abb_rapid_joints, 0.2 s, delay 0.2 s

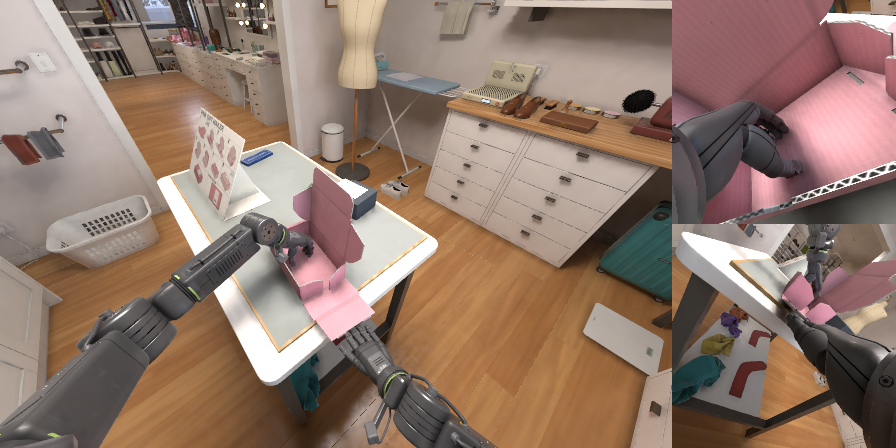R joints -12 35 -45 128 -15 -47 37, 336 -58 777, 26 13 -96, 84 45 29, 23, tips 47 87 62, 22 120 82, 4 125 91, -15 119 85, -33 100 76. L joints 49 26 -53 72 61 -57 -17, 609 106 824, -1 1 -100, -68 74 2, 42, tips 13 -12 105, 18 -67 105, 4 -66 105, -11 -67 102, -23 -68 92. Torso joints 727. Base. Head 0 43. Camera 134 0 1403, 74 0 -68, 0 -100 0
T_ROB_R: MoveAbsJ [-11.5,34.9,-45.1,128.2,-14.8,-47.5,37.1], vmax, fine, tool0;
T_ROB_R: g_MoveTo 22.6;
T_ROB_R: Set_thumb [46.6,87.3,62.0];
T_ROB_R: Set_index [22.2,120.4,81.7];
T_ROB_R: Set_middle [3.8,124.5,90.9];
T_ROB_R: Set_ring [-14.6,119.4,85.0];
T_ROB_R: Set_little [-32.9,99.7,75.9];
T_ROB_L: MoveAbsJ [48.9,25.9,-52.7,71.8,60.7,-57.0,-17.3], vmax, fine, tool0;
T_ROB_L: g_MoveTo 41.8;
T_ROB_L: Set_thumb [12.7,-12.3,104.9];
T_ROB_L: Set_index [17.6,-66.9,105.1];
T_ROB_L: Set_middle [3.5,-66.4,105.2];
T_ROB_L: Set_ring [-10.7,-66.6,102.3];
T_ROB_L: Set_little [-23.0,-68.3,92.0];
Set_torso [726.8];
Set_base [0.0,0.0,0.0];
Set_head [0.0,42.6];

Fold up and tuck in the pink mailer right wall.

T_ROB_R: MoveAbsJ [-5.8,31.4,-46.3,124.5,-11.4,-49.3,35.0], vmax, fine, tool0;
T_ROB_R: g_MoveTo 23.9;
T_ROB_R: Set_thumb [46.0,88.1,62.0];
T_ROB_R: Set_index [22.4,120.8,81.2];
T_ROB_R: Set_middle [3.8,129.1,85.2];
T_ROB_R: Set_ring [-14.8,121.4,82.1];
T_ROB_R: Set_little [-33.9,103.0,71.5];
T_ROB_L: MoveAbsJ [48.9,25.4,-53.0,70.6,60.8,-57.2,-17.8], vmax, fine, tool0;
T_ROB_L: g_MoveTo 43.5;
T_ROB_L: Set_thumb [12.7,-12.9,104.9];
T_ROB_L: Set_index [18.5,-67.9,106.2];
T_ROB_L: Set_middle [3.4,-68.6,106.0];
T_ROB_L: Set_ring [-10.7,-66.8,102.3];
T_ROB_L: Set_little [-23.1,-67.6,91.9];
